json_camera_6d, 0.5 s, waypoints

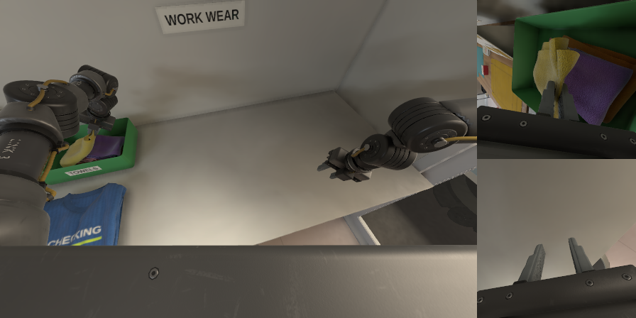R 312 45 559, -11 29 95, 85 52 -6, 41. L -644 -120 703, -69 45 57, 71 26 65, 8. Base. Head 0 56. Camera 669, 0 -56 -83
{"right": {"position": [0.312, 0.045, 0.559], "rotation": [0.511, -0.803, 0.307, 0.852, 0.520, -0.060], "gripper": 0.041}, "left": {"position": [-0.644, -0.120, 0.703], "rotation": [-0.142, -0.855, 0.498, 0.711, 0.262, 0.652], "gripper": 0.008}, "base": [0.000, 0.000, 0.000], "head": [-0.001, 0.977]}

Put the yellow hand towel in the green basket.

{"right": {"position": [0.312, 0.045, 0.559], "rotation": [0.512, -0.802, 0.307, 0.852, 0.520, -0.060], "gripper": 0.041}, "left": {"position": [-0.621, -0.112, 0.726], "rotation": [-0.153, -0.845, 0.512, 0.680, 0.286, 0.675], "gripper": 0.005}, "base": [0.000, 0.000, 0.000], "head": [0.000, 0.976]}
